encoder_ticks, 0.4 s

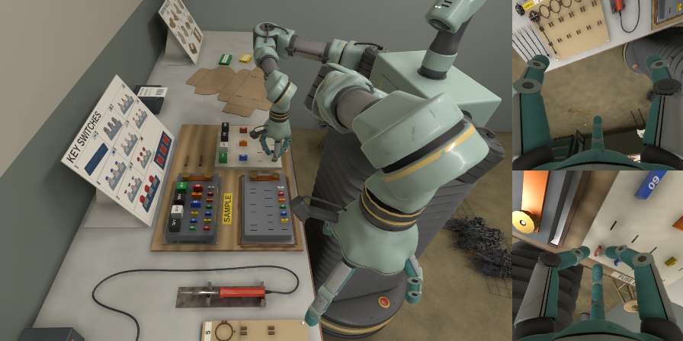R joints 94 40 -102 132 -124 97 -17, 364 -153 63, 0 0 -100, -19 -98 0, 27, tips 0 -22 146, 18 11 146, -19 11 147. L joints 114 -10 75 86 -59 -141 61, 430 438 354, 0 0 -100, 0 -100 0, 142, tips 0 82 147, 71 -41 147, -71 -41 147. Torso joints 307. Base. Camera 617 605 754, -17 -69 -70, -98 21 4
3118,2502,889,3550,640,3153,1859,27,0,-22,146,18,11,146,-19,11,147,3348,1940,2900,3026,1374,445,2739,142,0,82,147,71,-41,147,-71,-41,147,307,0,0,2048

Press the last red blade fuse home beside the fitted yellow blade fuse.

3112,2508,881,3552,629,3149,1859,28,0,-21,146,18,11,146,-19,11,147,3348,1939,2900,3027,1374,446,2739,142,0,82,147,71,-41,147,-71,-41,147,307,0,0,2048
